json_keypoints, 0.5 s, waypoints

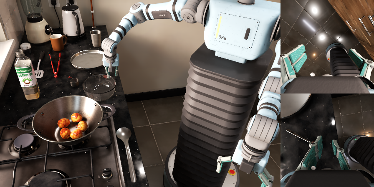R 179 -586 31, -29 -21 -93, -57 82 0, 30. L 552 211 117, 0 0 -100, 0 -100 0, 120. Camera 1098 182 793, -67 -42 -61, -54 84 1
{"right": {"points": [214.5, -561.3, 142.5, 193.5, -606.4, 30.6, 165.1, -565.6, 30.5]}, "left": {"points": [552.1, 211.1, 236.7, 552.1, 141.2, 116.6, 552.1, 281.2, 116.7]}}

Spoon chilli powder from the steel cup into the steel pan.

{"right": {"points": [227.3, -579.4, 155.8, 211.1, -618.0, 40.6, 177.8, -581.3, 43.7]}, "left": {"points": [551.6, 210.7, 236.2, 551.6, 140.8, 116.2, 551.6, 280.8, 116.3]}}
